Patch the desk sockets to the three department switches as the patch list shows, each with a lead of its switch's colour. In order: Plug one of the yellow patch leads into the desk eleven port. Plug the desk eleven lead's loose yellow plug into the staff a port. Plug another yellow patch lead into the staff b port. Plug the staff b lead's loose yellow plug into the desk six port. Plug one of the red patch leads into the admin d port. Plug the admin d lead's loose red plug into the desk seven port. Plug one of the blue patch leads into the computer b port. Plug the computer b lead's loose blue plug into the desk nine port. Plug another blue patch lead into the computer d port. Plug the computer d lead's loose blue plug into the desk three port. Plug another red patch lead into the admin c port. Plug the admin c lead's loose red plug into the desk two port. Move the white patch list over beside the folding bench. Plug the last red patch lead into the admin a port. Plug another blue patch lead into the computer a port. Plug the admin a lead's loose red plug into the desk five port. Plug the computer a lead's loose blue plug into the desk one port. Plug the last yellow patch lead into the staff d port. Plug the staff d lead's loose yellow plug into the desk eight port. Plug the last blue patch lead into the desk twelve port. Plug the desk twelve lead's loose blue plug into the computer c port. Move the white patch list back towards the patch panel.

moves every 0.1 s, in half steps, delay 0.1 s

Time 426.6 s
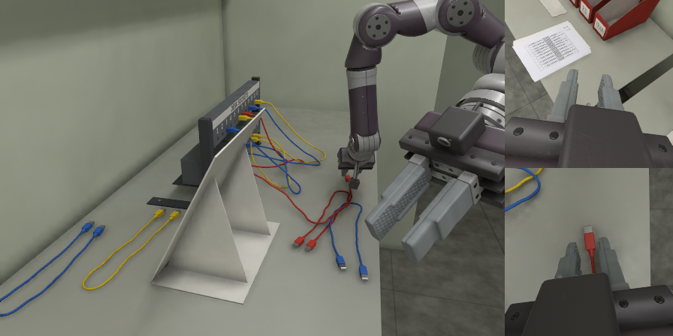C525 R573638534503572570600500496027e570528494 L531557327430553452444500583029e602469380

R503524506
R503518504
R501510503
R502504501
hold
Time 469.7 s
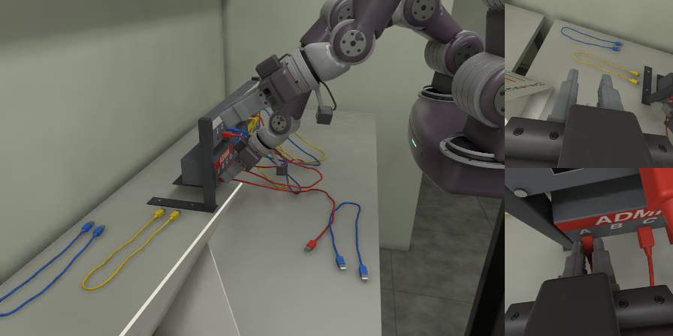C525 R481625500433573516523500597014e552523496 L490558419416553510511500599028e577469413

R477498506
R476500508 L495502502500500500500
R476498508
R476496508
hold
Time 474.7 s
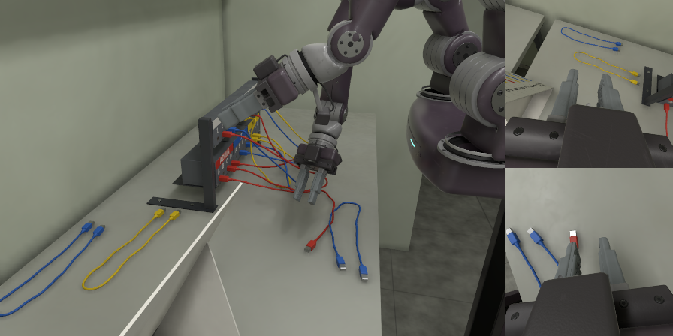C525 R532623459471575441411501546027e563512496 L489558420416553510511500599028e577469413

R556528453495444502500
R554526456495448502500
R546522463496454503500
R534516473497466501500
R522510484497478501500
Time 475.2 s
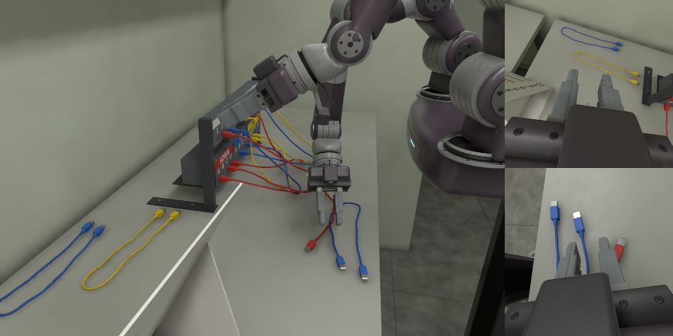C525 R546630447501573431400500499027e558521491 L489558420416553510511500599028e577469413

R510504494
hold
R502498501500500500500
hold
hold
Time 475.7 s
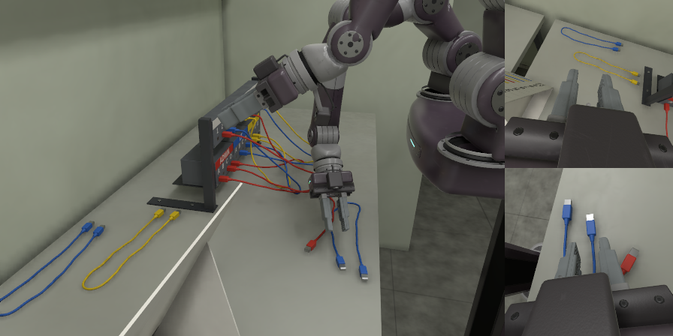C525 R548632445508572431401500489027e557523489 L489558420416553510511500599028e577469413

R502502496
R503506490
R504514479500502500500
R503520472500504500500
R503524468500504500500
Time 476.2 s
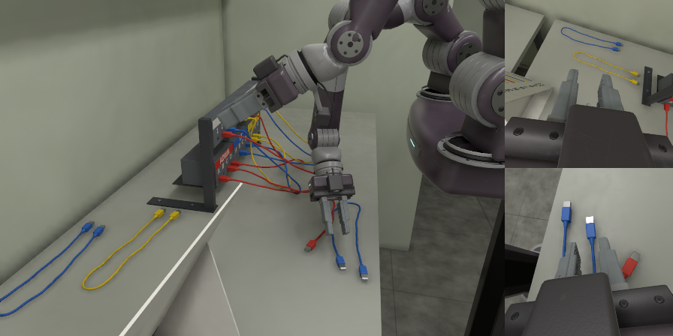C525 R548634442508572431401501489027e557525487 L489558420416553510511500599028e577469413

R503526468499504502500
R503526477499504502500
R502524488
R503522495
R501518498
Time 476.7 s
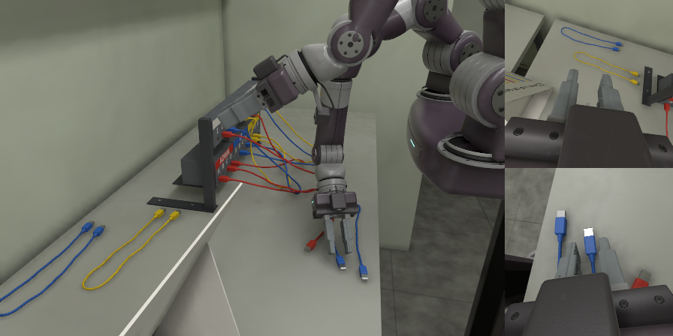C525 R549641435506572431400500492027e557532481 L489558419416553510511500599028e577469413

R502512501
R502506501
R502506501
hold
hold
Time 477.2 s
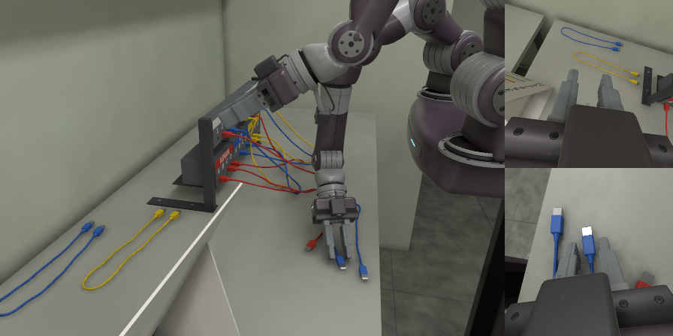C525 R549643434505571430400500492026e557535481 L489558420416553510511500599028e577469413

R502504501
R502500501503500499474
hold
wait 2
R504498500
R504490500 L504498502
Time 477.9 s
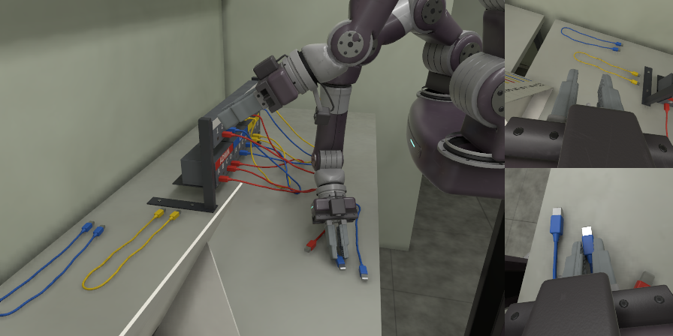C525 R548643434505572431400500492014e557534480 L489558419416553510511500599028e577469413

R502480501
R502462501
R502446501
R502438501
R502440501
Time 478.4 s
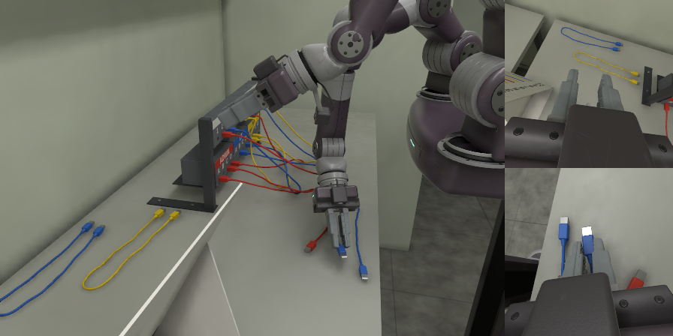C525 R549634434505572431400500493014e559527481 L489558420416553510511500599028e577469413

R502456501
R503472499
R503486499
hold
hold
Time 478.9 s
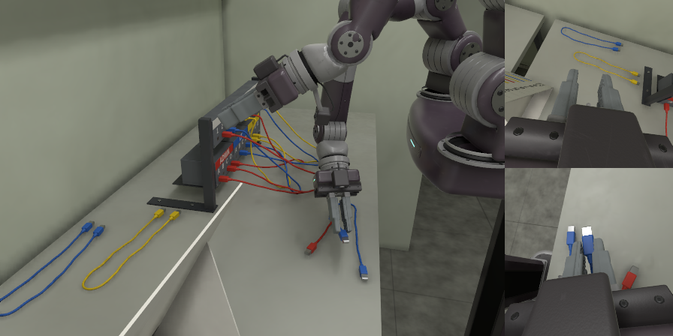C525 R549626434505572431400500492014e561517481 L489558420416553510511500599028e577469413

R500496513500506500500
R499492529500516500500
R497488553500530500500
R497482575499540502500
R497478593500548500500
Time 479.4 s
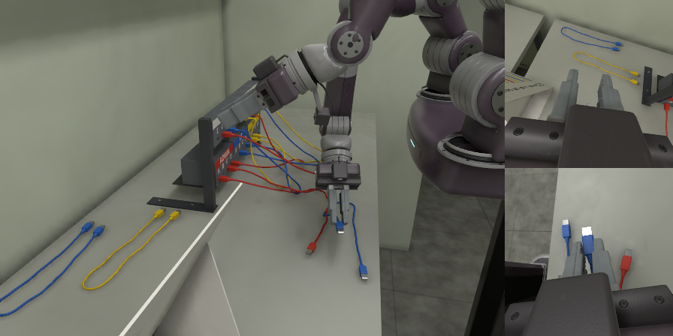C525 R548624442494572431400500508014e562515486 L489558419416553510512500599028e577469413

R495478601502554501500
R491480604502556501500
R489480603502556501500
R488480602503556499500
R486480601501556498500
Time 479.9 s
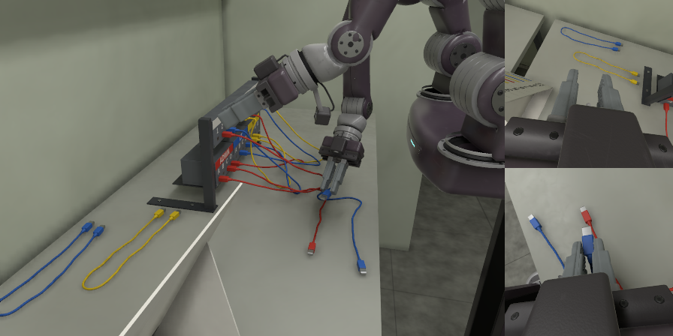C525 R545618470462572442417500555014e568509503 L489558420416553510512500599028e577469413

R485480598500556500500e534480543 Le498500499
R480482598502556501500
R477482596503556499500
R474482597503558499500
R467484593502558501500
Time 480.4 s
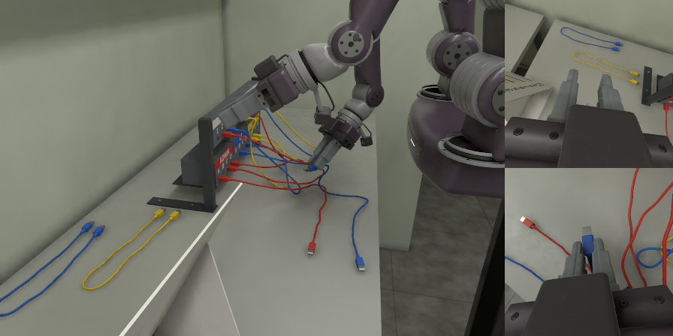C525 R540613496438572468455500589014e576503514 L489558420416553510512500599028e577469413

R461486592500558500500
R450488587501556498500
R440490584503556499500
R432498575503552499500
R426506565502544501500
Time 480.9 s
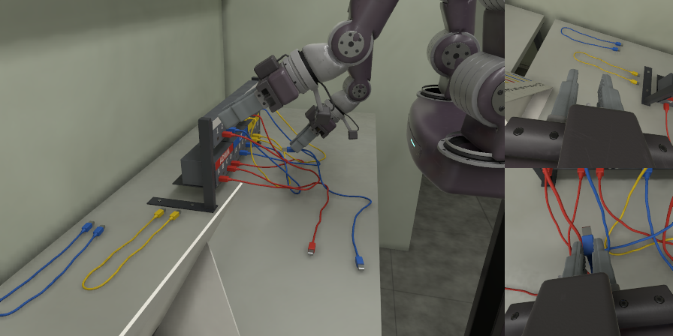C525 R526611520431572503505500600014e577500516 L489558420416553510511500599028e577469413

R427522550502530501500
R432534535500516500500
R439542527
R445542523
R453536525
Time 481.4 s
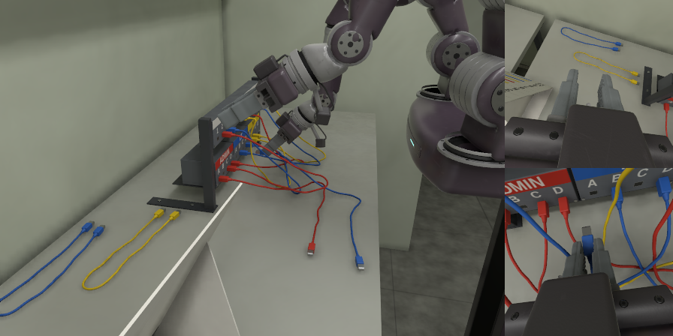C525 R508619531433573516523500597014e567510517 L489558420416553510511500599028e577469413

R464528526
R475518521
R486510513
R495504506
hold
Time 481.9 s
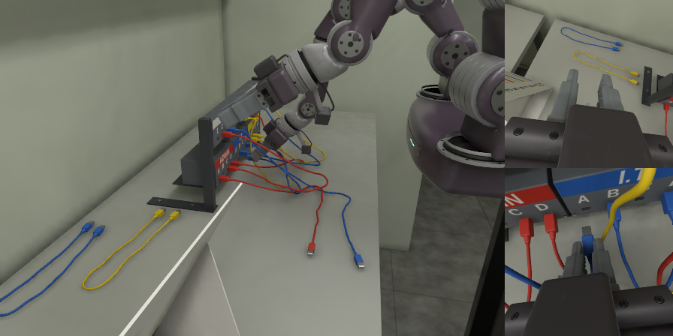C525 R500625536433573516523500597014e562518521 L489558420416553510511500599028e577469413

hold
hold
hold
hold
hold
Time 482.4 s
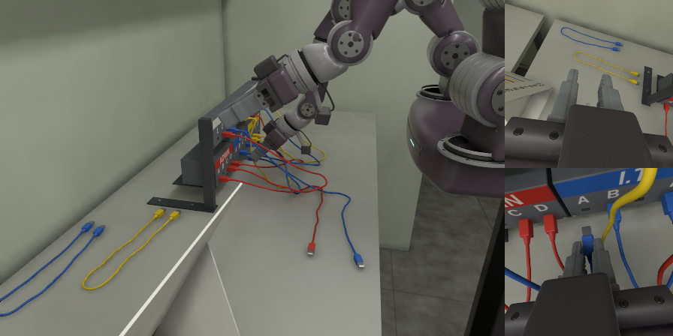C525 R500625536433573516523500597014e562518521 L489558420416553510511500599028e577469413

hold
hold
hold
R499498502
R495498502
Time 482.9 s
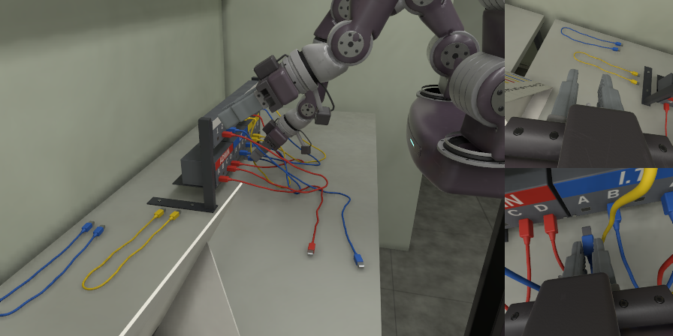C525 R500625536433573516523500597014e562518521 L489558420416553510511500599028e577469413

R488498505
R485498508
R483498507
R484498505501500503500
R485498503
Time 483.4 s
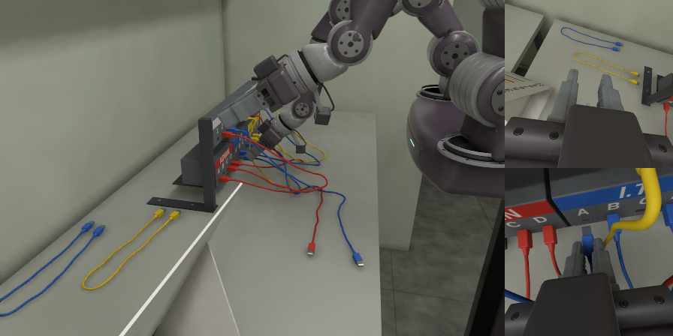C525 R496625538433572516523500597014e561520522 L489558420416553510511500599028e577469413

R487498502
R487498502
R490498502
R493498501500498500500
R492498503
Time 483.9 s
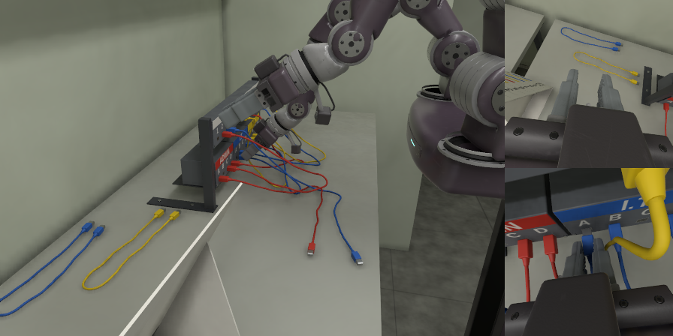C525 R493625539433572517524500597014e560521522 L490558420416553510511500599028e577469413

hold
hold
hold
R496498500
hold
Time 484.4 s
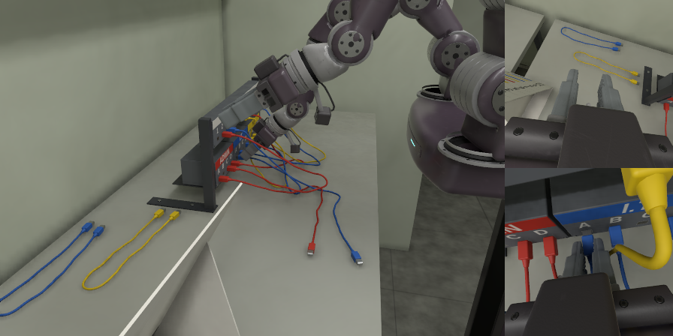C525 R493625539433572516523500597014e560521522 L489558420416553510511500599028e577469413

R493498501
R487498502
R482500504
R479500505
R477500506
R475496505
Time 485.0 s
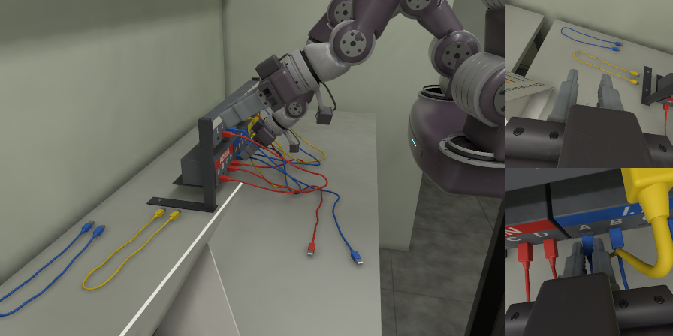C525 R492625539433573516523500597014e559521522 L490558420416553510511500599028e577469413

R475496505
R478498504
hold
hold
R479498505
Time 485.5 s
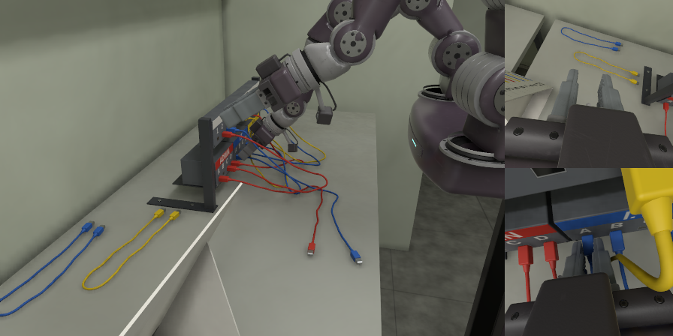C525 R491625539434573516523500597014e559522522 L490558420416553510511500599028e577469413

R478496504
R477494506
R476494508
R474496507
R473498504
R472500506
R474500507
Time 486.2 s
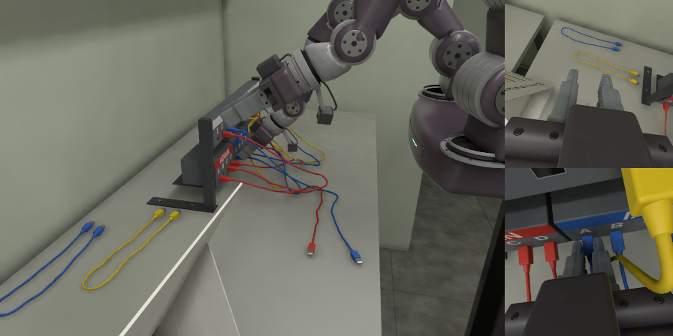C525 R491625539434574516523500597014e559522522 L490558419416553510511500599028e577469413

hold
R474498507
hold
hold
R479496505
R486498502
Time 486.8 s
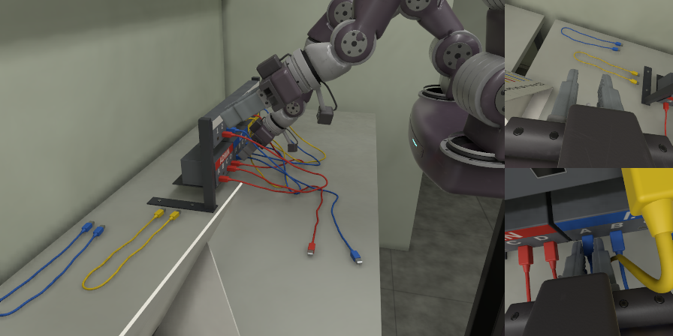C525 R491625539434574516523500597014e559522522 L490558419416553510511500599028e577469413

R493498501
R498496499500500504510
hold
R503500499
hold
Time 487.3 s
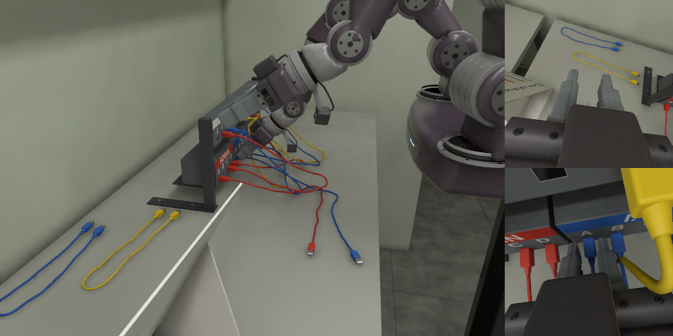C525 R490625539433572516523500597024e559521522 L489558420416553509511500599028e577469413

R504496500
R504490500
R505484498
R512470495501500498500
R521452495499500497503
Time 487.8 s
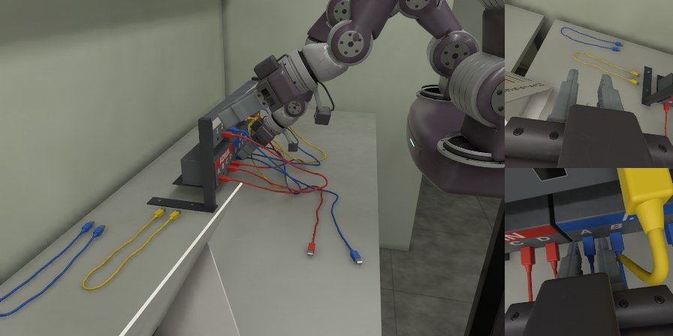C525 R491624539433572516523500597024e560520522 L489558420416553510511500599028e577469413

R541438490497500492503
R557430487498500487500
R560430484496500487500
R555438486496500487500
R539456491497500489500
